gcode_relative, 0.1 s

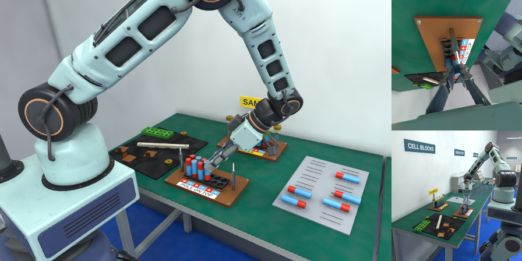R 356 -119 866, -24 62 -75, -93 -37 0, 16. Base. Camera -180 -523 1300, 68 59 -44, 63 -78 -6

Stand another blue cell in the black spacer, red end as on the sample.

G91 G1 X0.0 Y0.0 Z-2.5 A0.0 B0.0 C0.0 S0.0
